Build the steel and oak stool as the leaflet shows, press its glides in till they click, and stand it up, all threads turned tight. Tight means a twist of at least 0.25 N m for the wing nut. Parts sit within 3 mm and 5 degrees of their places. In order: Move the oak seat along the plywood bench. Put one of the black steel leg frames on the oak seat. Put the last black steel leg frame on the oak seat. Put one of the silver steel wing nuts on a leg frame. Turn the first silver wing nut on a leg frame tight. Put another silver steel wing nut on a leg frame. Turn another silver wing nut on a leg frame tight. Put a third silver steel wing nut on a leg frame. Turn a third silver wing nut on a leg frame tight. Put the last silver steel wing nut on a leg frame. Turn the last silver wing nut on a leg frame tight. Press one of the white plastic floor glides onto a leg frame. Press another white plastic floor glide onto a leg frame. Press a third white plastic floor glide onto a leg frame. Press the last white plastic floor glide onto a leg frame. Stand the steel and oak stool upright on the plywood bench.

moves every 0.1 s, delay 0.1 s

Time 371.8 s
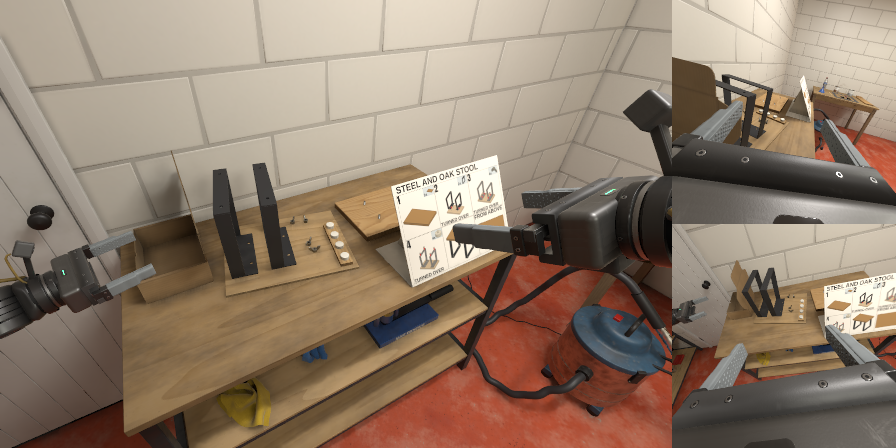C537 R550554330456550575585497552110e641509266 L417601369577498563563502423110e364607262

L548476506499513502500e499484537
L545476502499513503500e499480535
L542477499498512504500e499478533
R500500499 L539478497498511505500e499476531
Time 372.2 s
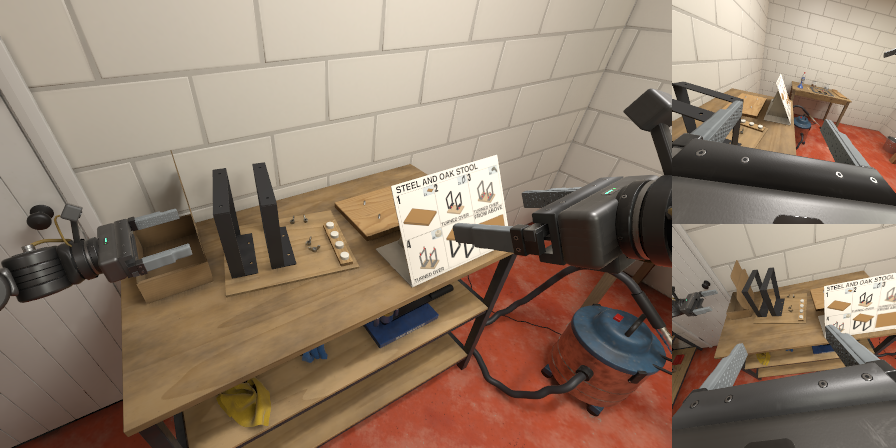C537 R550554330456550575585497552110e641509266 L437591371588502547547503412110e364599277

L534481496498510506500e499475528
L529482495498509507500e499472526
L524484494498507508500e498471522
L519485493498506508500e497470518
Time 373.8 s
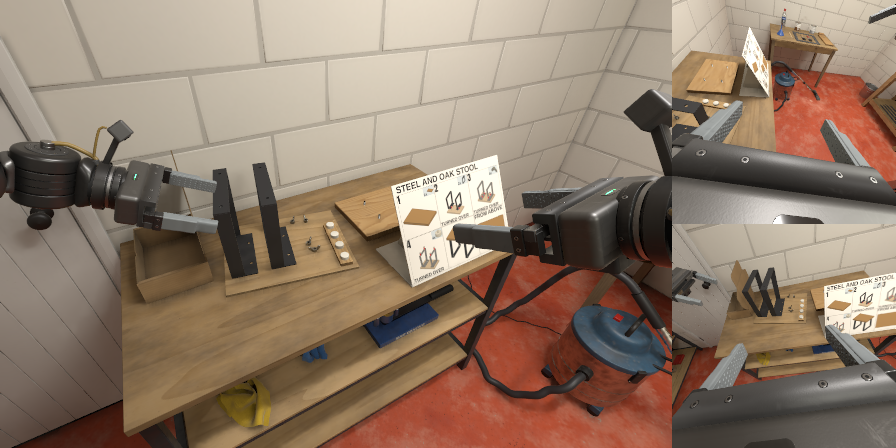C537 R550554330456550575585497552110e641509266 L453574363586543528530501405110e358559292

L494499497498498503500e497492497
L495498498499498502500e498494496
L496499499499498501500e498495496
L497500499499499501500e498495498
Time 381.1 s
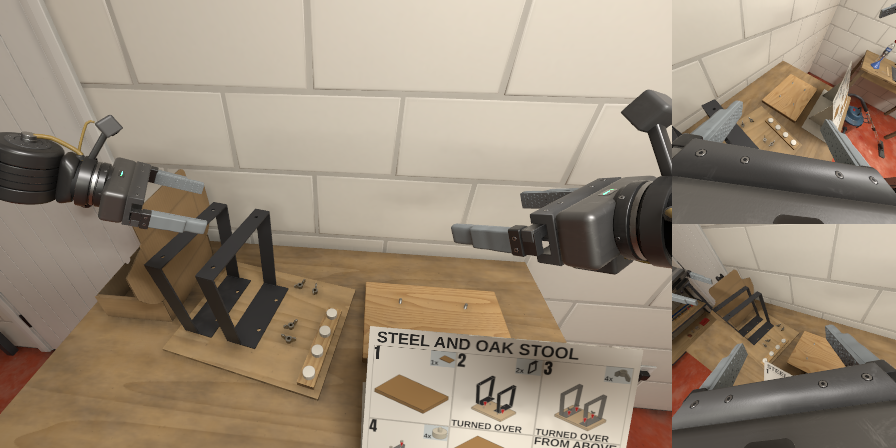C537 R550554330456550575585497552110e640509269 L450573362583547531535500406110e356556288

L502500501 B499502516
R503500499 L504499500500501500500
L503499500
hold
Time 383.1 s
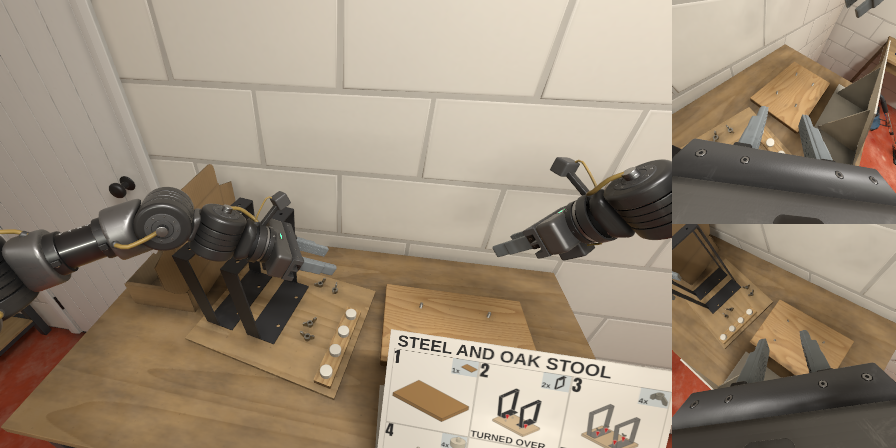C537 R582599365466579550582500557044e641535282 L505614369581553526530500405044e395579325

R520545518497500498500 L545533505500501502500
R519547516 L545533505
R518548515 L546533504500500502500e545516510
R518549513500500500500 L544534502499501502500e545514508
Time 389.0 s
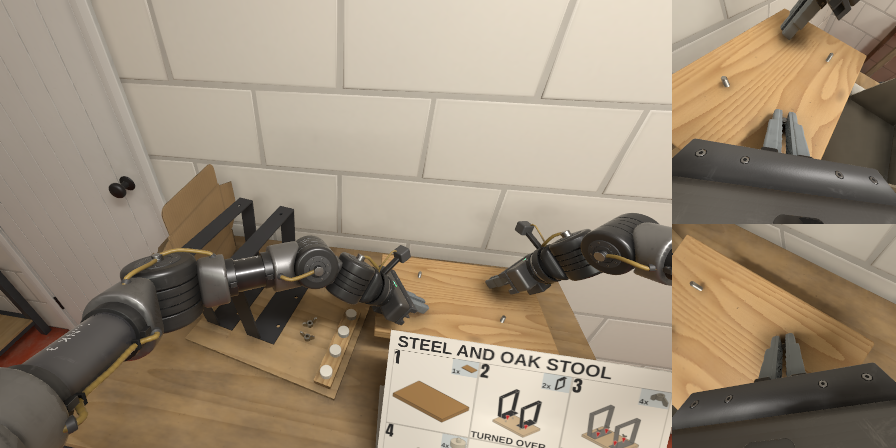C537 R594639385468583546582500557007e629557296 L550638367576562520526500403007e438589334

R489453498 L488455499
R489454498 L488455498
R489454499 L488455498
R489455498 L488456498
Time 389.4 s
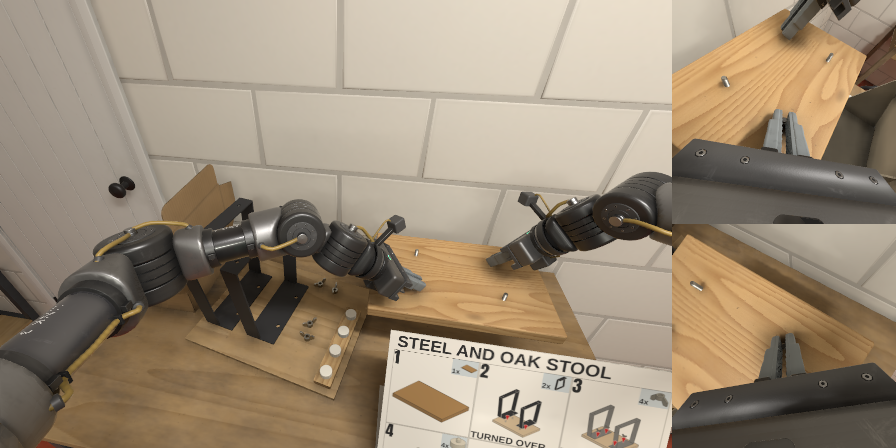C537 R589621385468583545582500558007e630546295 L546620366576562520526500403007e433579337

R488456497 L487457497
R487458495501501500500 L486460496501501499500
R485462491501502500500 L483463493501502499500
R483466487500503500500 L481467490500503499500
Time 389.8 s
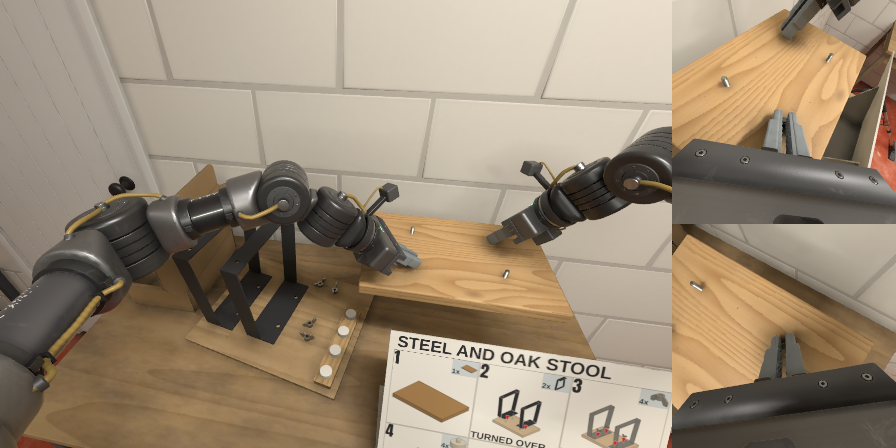C537 R584605383469583546583500556007e629537293 L540604365576562520525500403007e427569338

R481472482500503500500 L479473487500504499500
R480477478501504500500e502483493 L476478485500504499500
R477481473501505500500 L473482482501505500500
R475485469500506500500 L471486479501506500500
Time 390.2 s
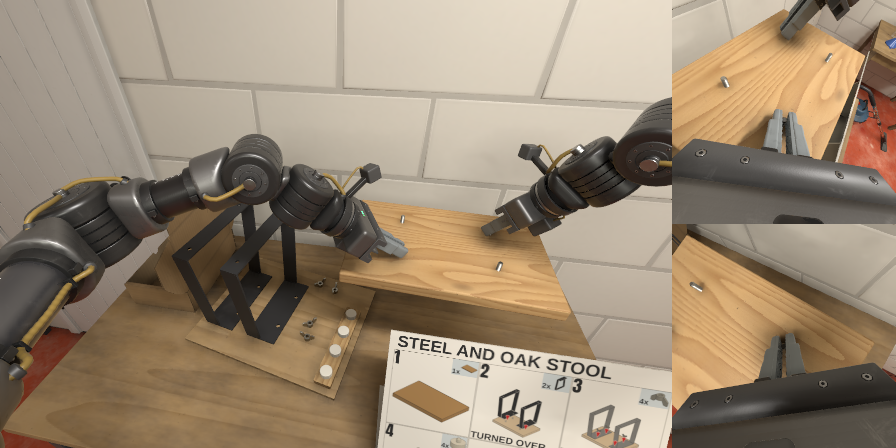C537 R575596375471583548586500551007e630530291 L531595360577562515519500402007e418564337

R473490465500506500500 L469491476500507500500
R471493463500507500500 L467493475500507500500
R471495462500507500500 L467495475500507500500
R472495463500507499500e488485504 L468496476500507500500
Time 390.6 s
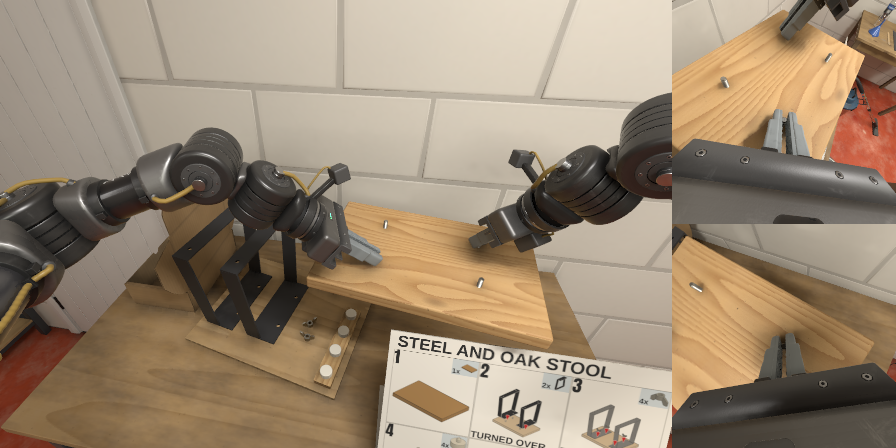C537 R564593361476583551591500542007e630526290 L518593350578562507509500400007e404563333

R478496469500505499500e486485505 L474497480500506500500
R485497478500504499500e490489504 L482497486500504500500
R493497488e494493502 L491498493
R499498495e497497501
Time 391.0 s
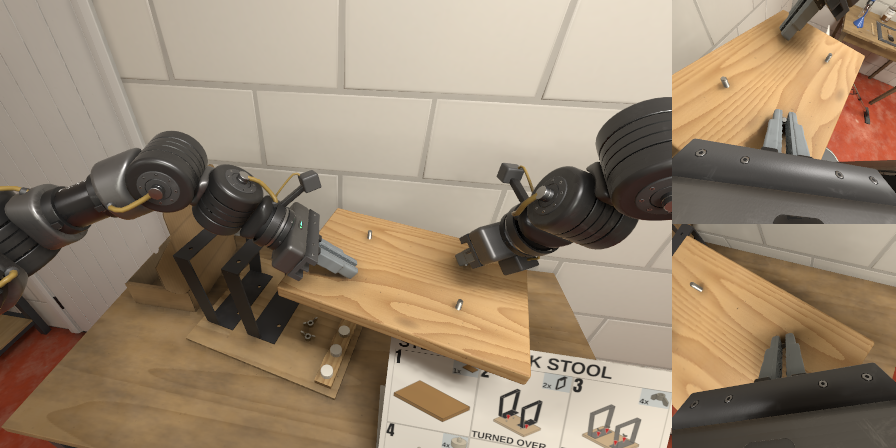C537 R557593352480583552593500536007e626522292 L510592344579561501502500400007e397564329

Re499498500
L500498499
hold
B495500494
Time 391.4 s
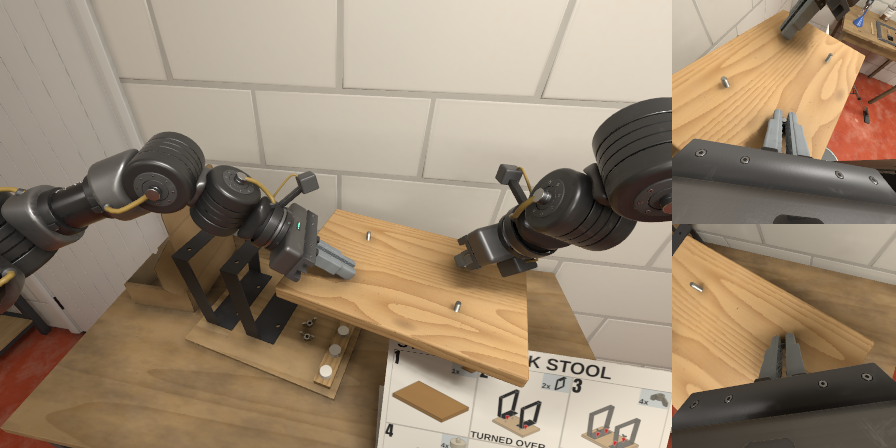C537 R557593352480583552593500536007e625522292 L510592344579561501502500400007e396564329

B486500484
B476501473
R503495492 L502495493 B467501462
B458502453
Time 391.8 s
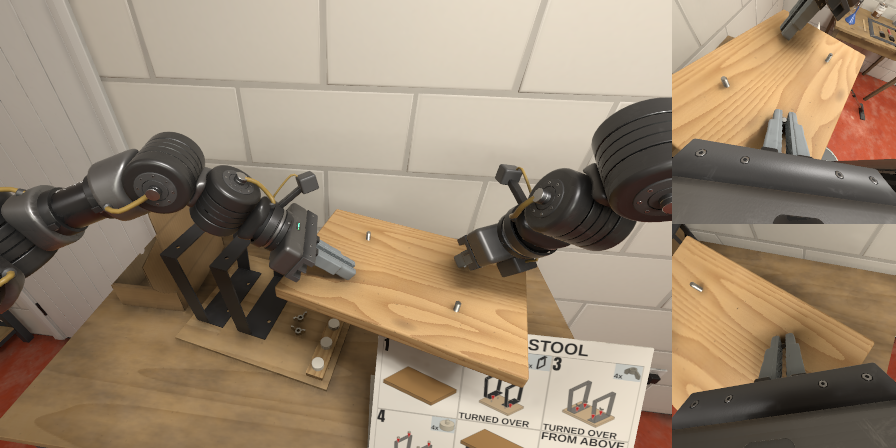C537 R557593351480583552593500536007e626522290 L510593344579561501502499400007e397563327

R502495492501500500500 B451502445
L499496496501500500500 B444503438
R499496497 B439504431
R499496496 B436504426
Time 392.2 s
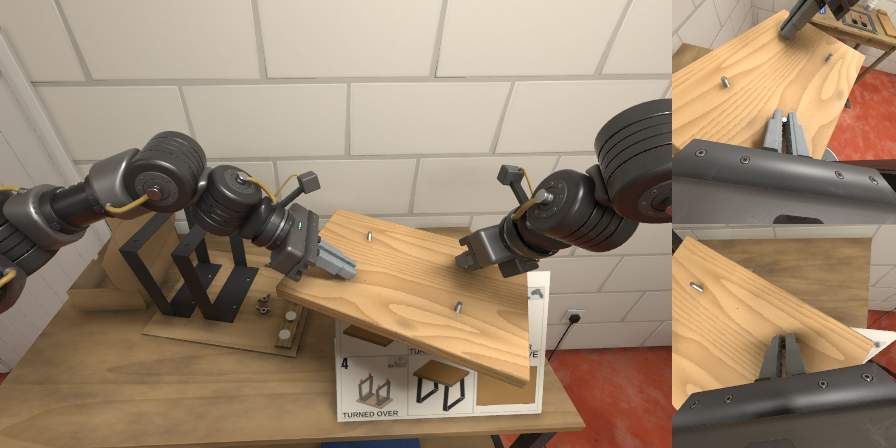C537 R557593351480583552593500536007e626522291 L510592344579562501502500400007e397563328

B435504426
B433505424
B434505424
B435505427
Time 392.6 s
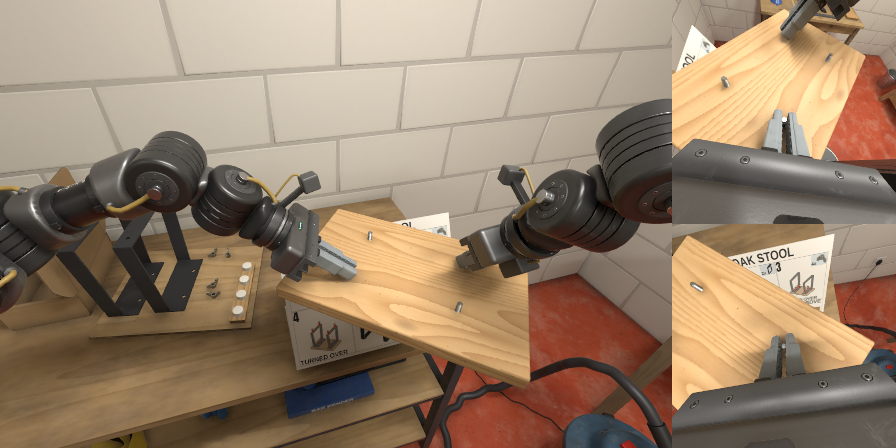C537 R557593351480583552593500536007e624522299 L510592344579562501502500400007e394563330

B440504433
B444504437
B449503443
B457502452
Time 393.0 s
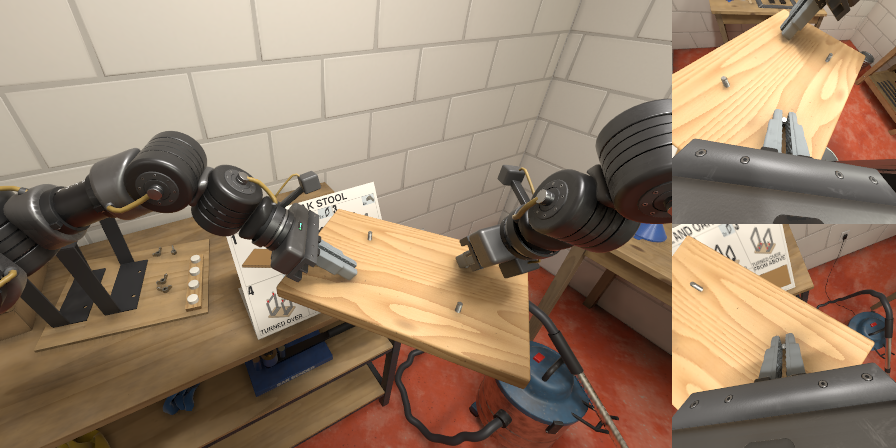C537 R557593351480583553593500536007e626522292 L510592344579562501502500400007e397564330

R499498500 B466502462
R498498501 B475501471
L497499503 B484501483
R497499503 L496499503
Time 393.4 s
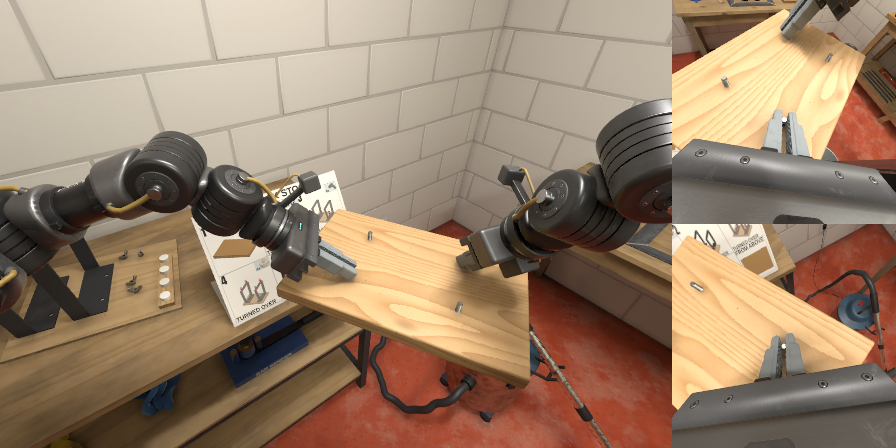C537 R557593352480583553593500536007e625522293 L510592344579562502502500400007e397564330

L496499503 B500501502
B501501510
B500501518
B500501527
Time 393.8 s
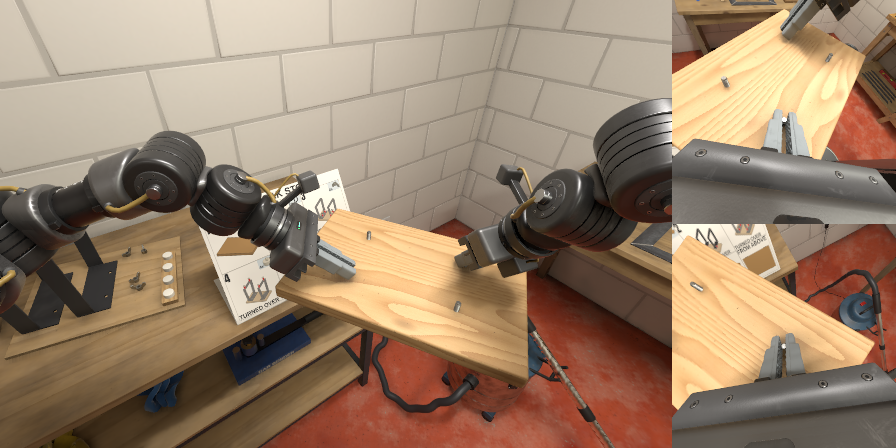C537 R557593351480583552593500536007e625522291 L510593344579562501502500400007e397563328

R499495495 L497496495 B500501535
R497496497 L496497497 B500501543
B500501551
B500501558
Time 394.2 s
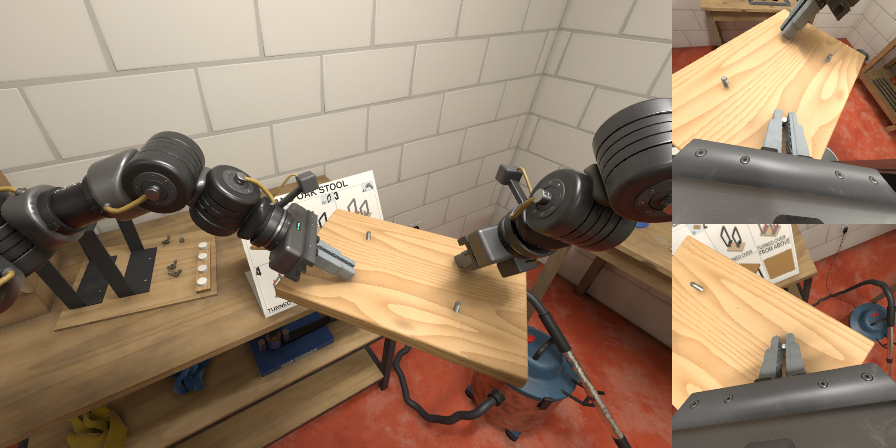C537 R556593352480583552593500536007e625522292 L510592344579562502502500400007e396564329

B499501564
L498497498 B499501568
R499496496 B500501572
B500501575
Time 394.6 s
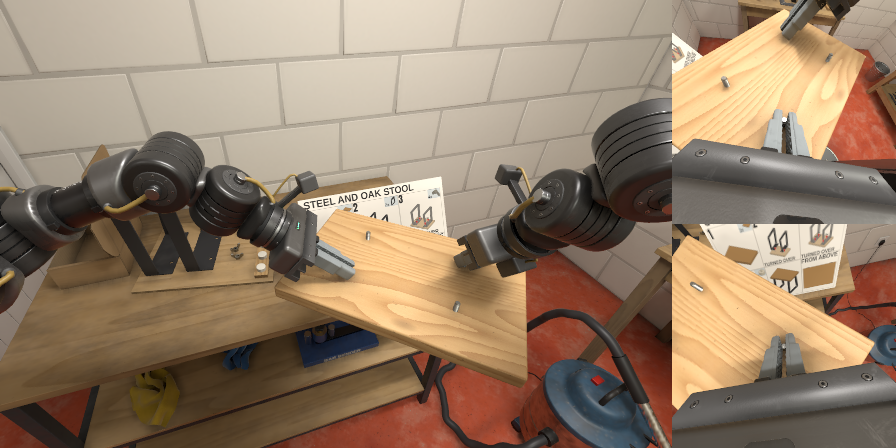C537 R556593352480583552593500536007e625522292 L510592344579562502502500400007e396564329

R499497499 B499501577
B499501581
L498497497 B499501582
B499501582
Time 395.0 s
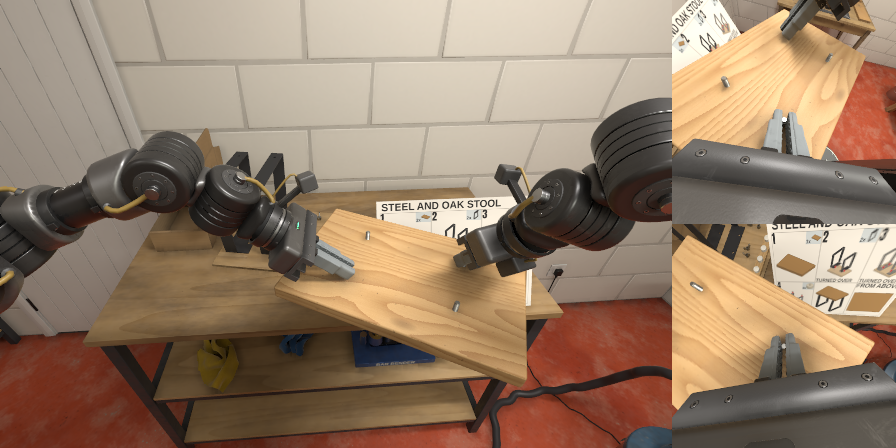C537 R556593352480583552593500536007e625522292 L509592344579562502502500400007e396563328

L498497497 B499501581
B499501579
B499501575
B499501573
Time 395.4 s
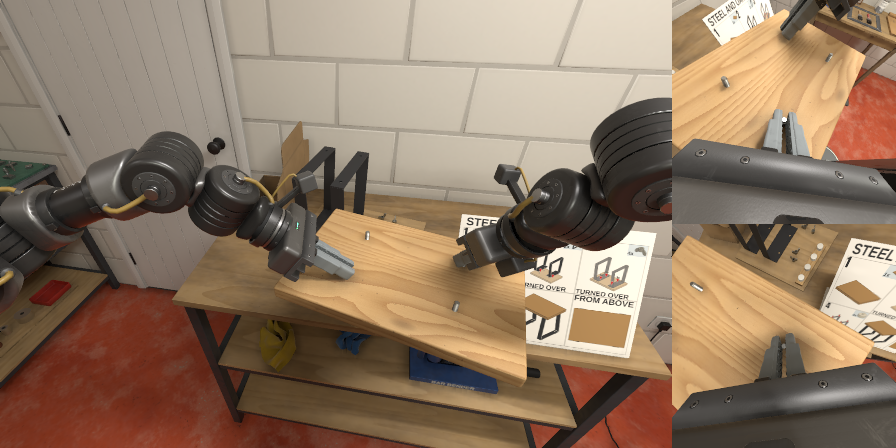C537 R556593352480583552593500536007e628522289 L510592344579562502502500400007e400564332

B499501568
B499501563
B499501556
L500497498 B499501550
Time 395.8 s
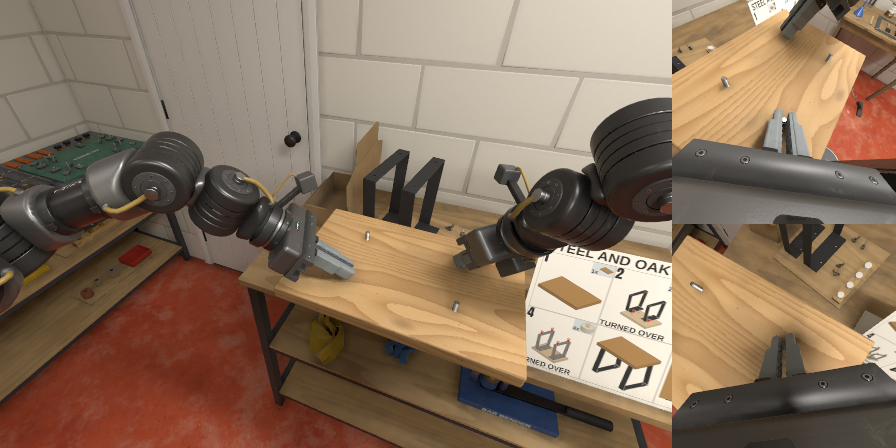C537 R556593352480583552593500536007e626522292 L510592344579562502502500400007e397564329

R502497497 B499501544
R502497497 B500501536
B500501527
L500497498 B499501518
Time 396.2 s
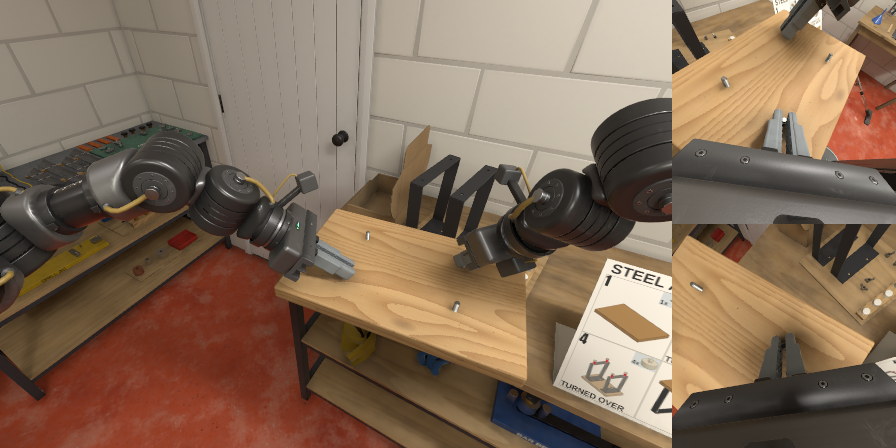C537 R556593352480583552593500536007e626522292 L510592344579562502502500400007e397564329

R502497498 L501497498 B499501511
R503497497 L502497497 B501502505
B508502501
B520501498
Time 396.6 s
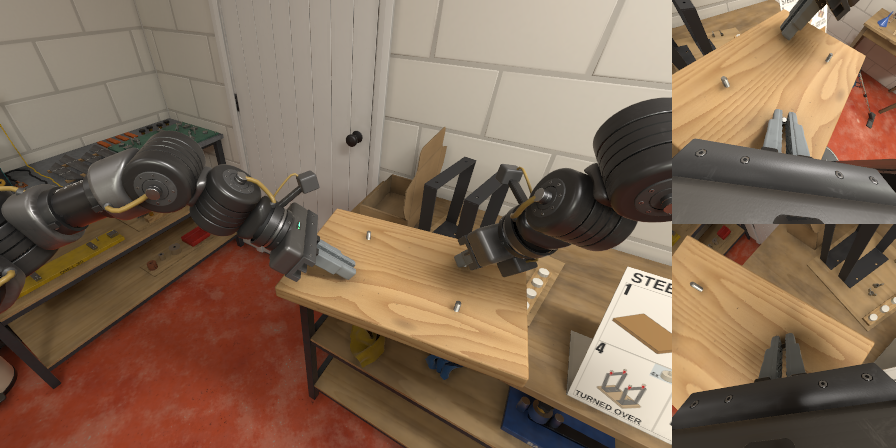C537 R557593352480583553593500536007e626522293 L510592344579562502502500400007e397564330

B532501492
B542500488
B549500488
B556499489
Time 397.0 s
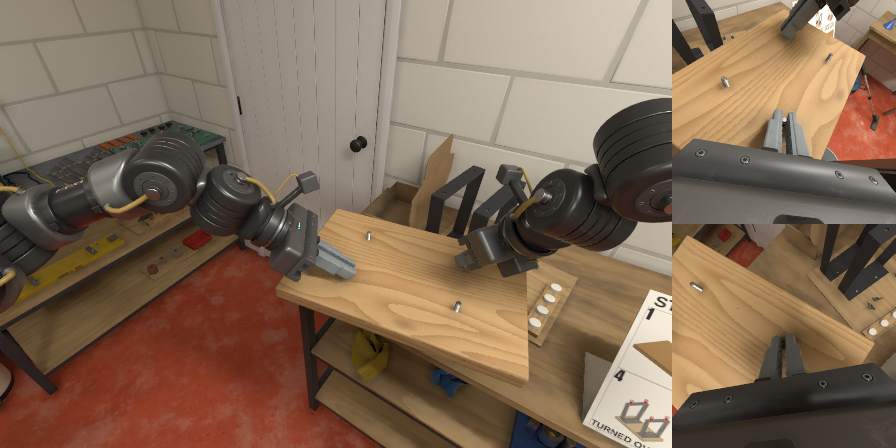C537 R557593352480583552593500536007e626522292 L510592344579562502502500400007e397564329

L500497498 B561499489
B562499491
R499497498 B562499493
B559498493
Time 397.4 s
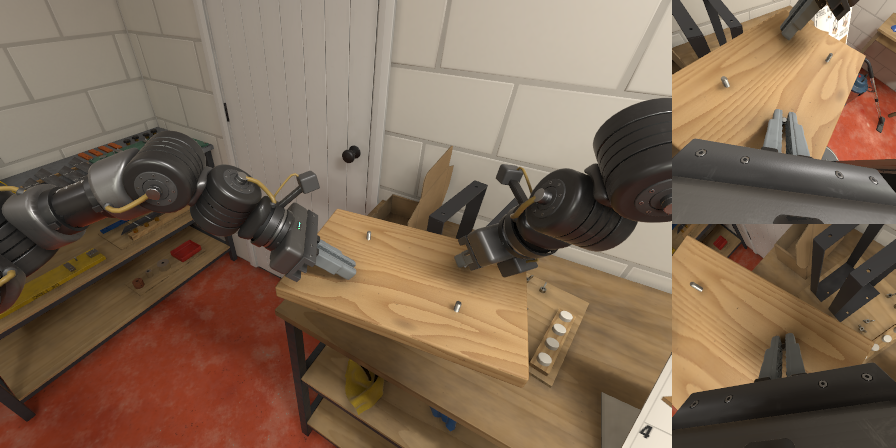C537 R557593352480583552593500536007e625522292 L510592344579562502502500400007e397563329

B554498494
B546498497
B537498499
B527498499
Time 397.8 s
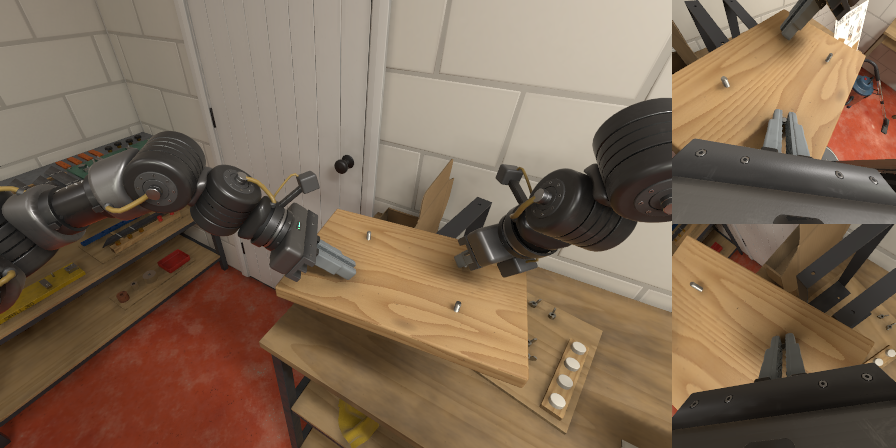C537 R557594351480583552593500536007e625522291 L510593344579562501502499400007e396563328

B515498500
hold
hold
hold
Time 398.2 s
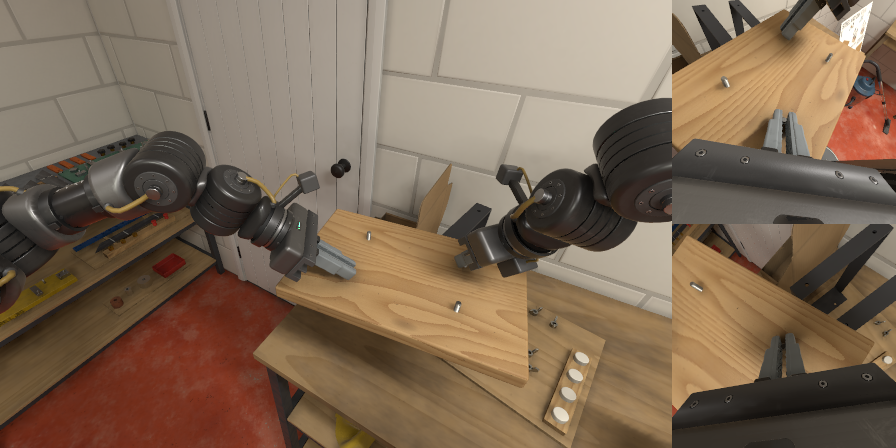C537 R557593351480583552593500536007e626522292 L510592344579562501502500400007e397564329

hold
hold
hold
hold
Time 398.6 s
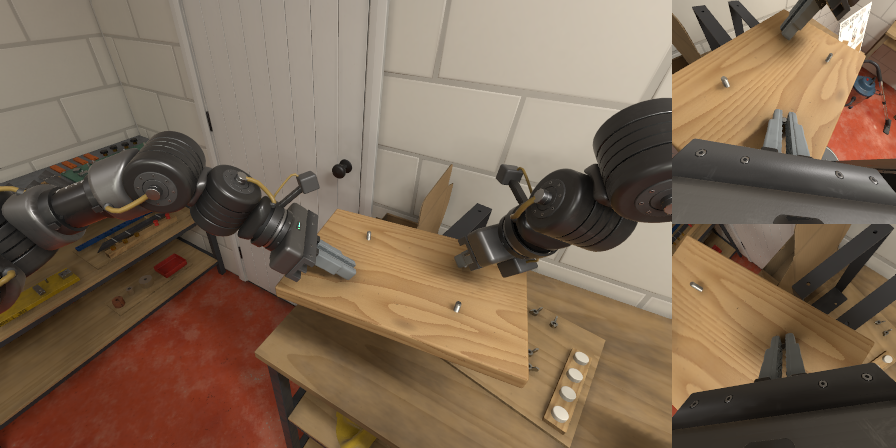C537 R557593351480583552593500536007e625522292 L510592344579562501502500400007e397563329

hold
hold
hold
R496502498500502500500 L495503502500502500500 B500500500
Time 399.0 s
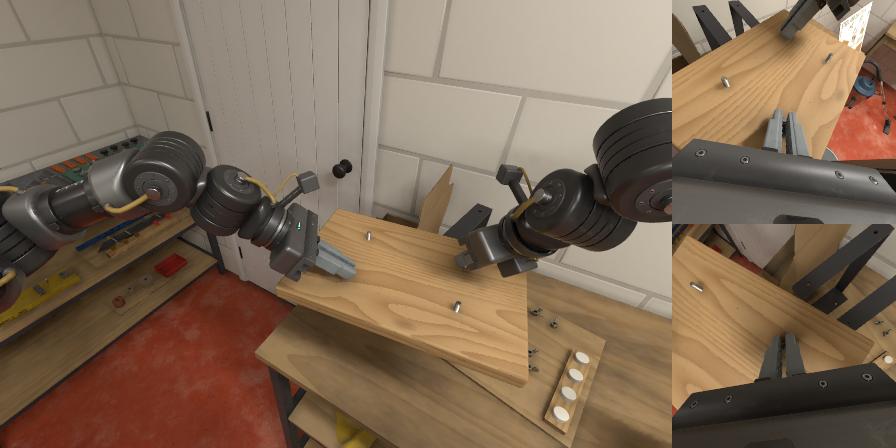C537 R557593352480583552593500536007e626522292 L510592344579562502502500400007e397564329

R492508499500505500500 L490508507500504500500
R487513499500506500500 L485514510500506500500
R484515498500507499500 L482516512500507500500
R483516497500508499500 L481518512500508499500
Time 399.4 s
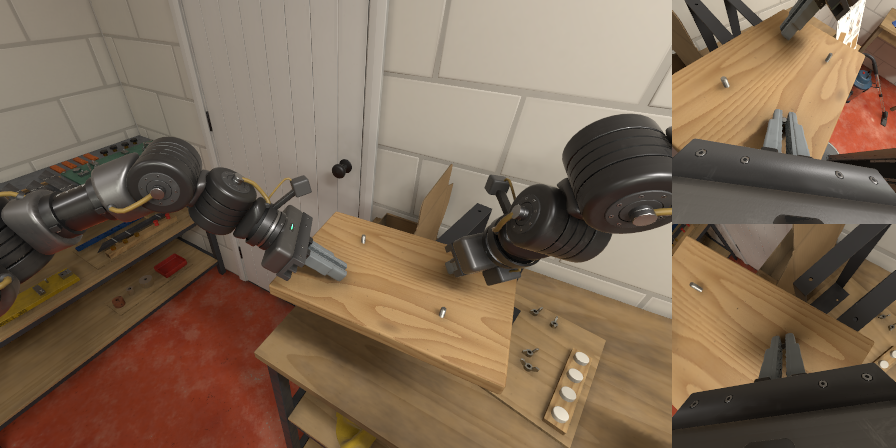C537 R552599351485583554596500527007e619524297 L505598348578562494493500400007e394566327

R483518497500508500500 L482518512500508500500
R486520498500507500500 L485520510501506500500
R488522498500506500500 L487522509501505500500
R489525497500505500500 L489525508500505500500
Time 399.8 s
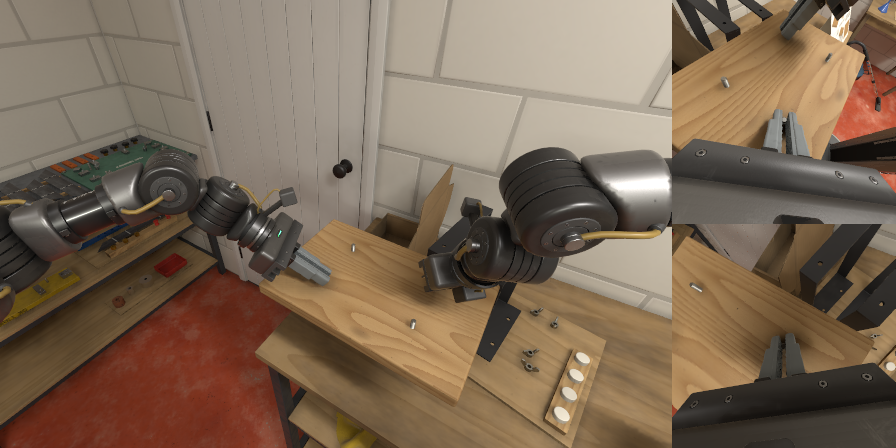C537 R546609352491583555599500516007e608528305 L498608353578562486483500402007e393569326

R490527497500504500500 L490528507500504500500
R492531498500503499500e484521512 L491532505500503500500
R493533498500502500500e487523510 L493533504500502500500
R495537498500502500500e490528509 L495537501
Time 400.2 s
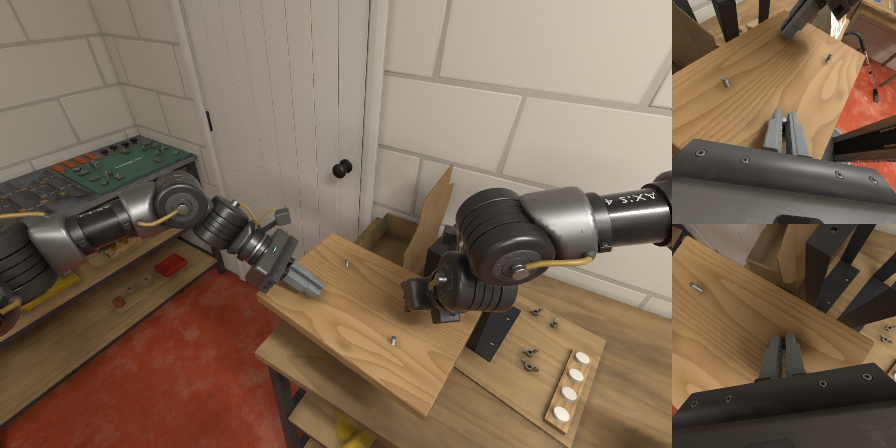C537 R542623351494583555599500511007e601537311 L495622356577561481477500403007e395574326

R498538498e494531507 L497538500
R499540498e497532504 L498540500
R499540498e498533502 L498541500
R498540499e498533502 L497540500
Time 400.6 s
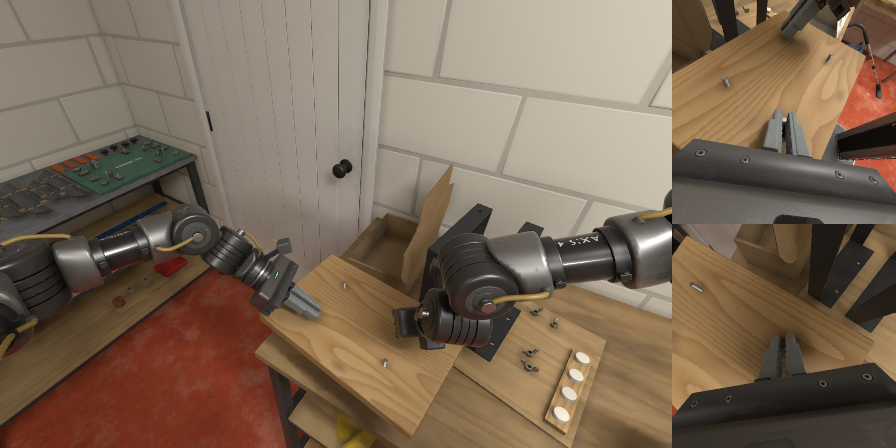C537 R541641352494583556600500510007e599552313 L494640357577561481477500403007e397582325

R498541498e498533500 L497541499
R499542498e500533499 L498541498
R500539498e499532497 L499539499
R501530498e499524497 L500530499
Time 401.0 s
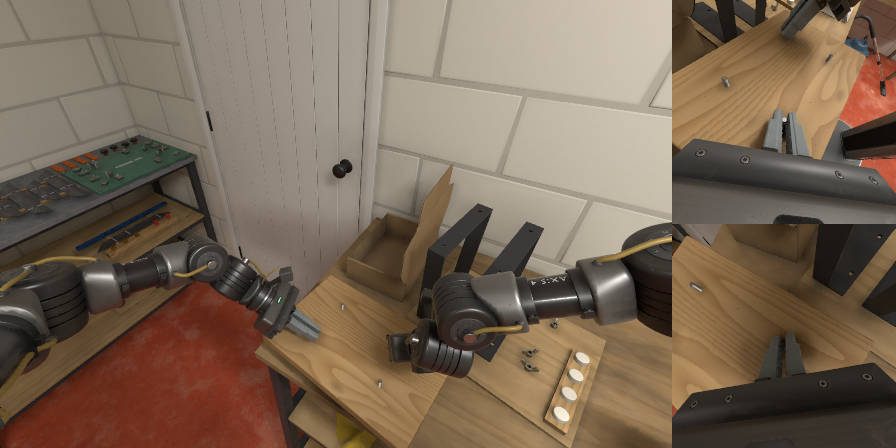C537 R540659352494583556599500510007e598567312 L493659357577561481477500403007e402591324

R501521497e499518497 L500521499
R500514498e499512498 L499514499501500500500
R500510497e499509498 L499511498
R500504498e499504499 L499504499
